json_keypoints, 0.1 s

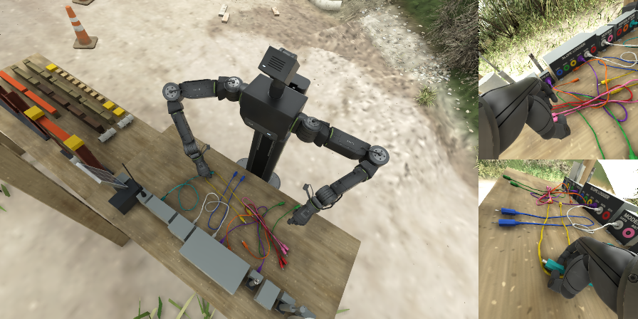R 366 -142 2, -27 21 -94, 62 78 0, 4, tips 15 27 90, 15 48 93, 5 38 52, -9 35 48, -18 35 43. L 391 349 171, -2 -26 -97, -100 9 0, 16, tips 14 -20 90, 14 -59 91, 5 -36 62, -9 -34 56, -18 -33 50. Base. Camera 846 255 1182, -48 -23 -85, -55 83 9
{"right": {"points": [398.1, -168.1, 114.6, 358.2, -151.6, 2.0, 372.8, -133.2, 2.0], "thumb": [15.3, 26.6, 90.1], "index": [15.3, 47.8, 92.6], "middle": [5.0, 37.6, 52.5], "ring": [-8.6, 34.6, 47.8], "little": [-18.2, 35.0, 43.1]}, "left": {"points": [393.2, 380.2, 286.9, 373.3, 351.0, 170.8, 408.8, 347.9, 171.0], "thumb": [13.7, -19.6, 90.3], "index": [14.1, -59.3, 91.3], "middle": [5.3, -36.4, 62.0], "ring": [-8.6, -33.8, 55.7], "little": [-18.0, -32.5, 50.1]}, "base": [0.0, 0.0, 0.000]}

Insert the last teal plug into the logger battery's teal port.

{"right": {"points": [398.2, -167.6, 137.1, 359.5, -149.7, 24.5, 371.9, -134.0, 24.5], "thumb": [17.6, 49.2, 75.1], "index": [21.3, 22.5, 72.2], "middle": [5.0, 37.6, 52.4], "ring": [-8.6, 35.3, 47.1], "little": [-17.8, 34.2, 43.7]}, "left": {"points": [393.0, 380.5, 287.0, 372.9, 351.3, 170.9, 408.9, 348.1, 171.1], "thumb": [13.6, -19.5, 90.1], "index": [13.6, -59.5, 91.2], "middle": [5.3, -36.4, 62.1], "ring": [-8.7, -33.7, 55.0], "little": [-17.3, -32.5, 49.4]}, "base": [-0.1, 0.0, 0.000]}
